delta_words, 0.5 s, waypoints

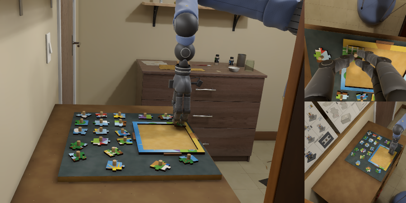R 133 444 1215, 0 100 0, 20 0 -98, 4, tips 0 -14 177, 15 14 178, -15 10 178. Base. Camera 510, 2 30 95, 100 -7 0

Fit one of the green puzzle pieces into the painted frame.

R down 6 away 1 ccw 1 close 2t500501500i500498500m500500500
